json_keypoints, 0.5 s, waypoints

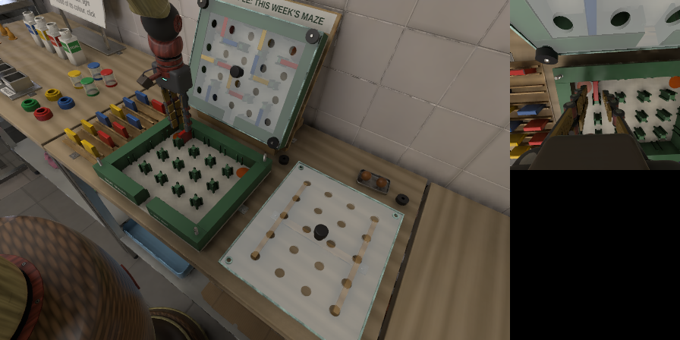R 547 264 945, -1 -1 -100, 12 -99 0, 32. Base. Camera 220 -294 1453, 51 41 -76, 67 -74 5
{"arm": {"points": [548.3, 265.1, 1064.8, 544.2, 290.1, 944.7, 550.3, 238.8, 944.9]}, "base": [0.0, 0.0, 0.000]}

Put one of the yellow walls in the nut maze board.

{"arm": {"points": [465.8, 320.0, 1087.8, 474.7, 343.3, 967.6, 455.0, 295.6, 968.0]}, "base": [0.0, -0.1, 0.000]}
